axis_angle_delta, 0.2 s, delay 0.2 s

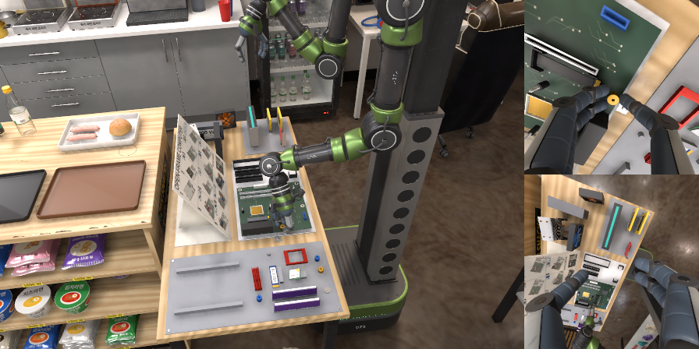R 392 -316 405, 0 0 -100, -91 -41 0, 65, tips 0 -42 145, 12 40 146, -12 40 146. L 358 222 32, 1 -4 -100, -37 93 -4, 14, tips 0 19 146, 12 -12 147, -12 -12 147. Base. Camera 487 1142 1068, -6 -75 -65, -99 11 -4

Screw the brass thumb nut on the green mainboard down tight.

right position: 0.0 0.0 0.0; gripper: 6.5; thumb: 0.0 0.0 0.0; index: 0.0 0.0 0.0; middle: 0.0 0.0 0.0
left position: 0.0 0.0 0.0; rotation: -0.27 -0.34 -0.90 0.2; gripper: 0.0; thumb: 0.0 -0.3 -0.1; index: 0.0 0.7 -0.1; middle: 0.0 0.6 0.0
base: 0.0 0.0 0.0
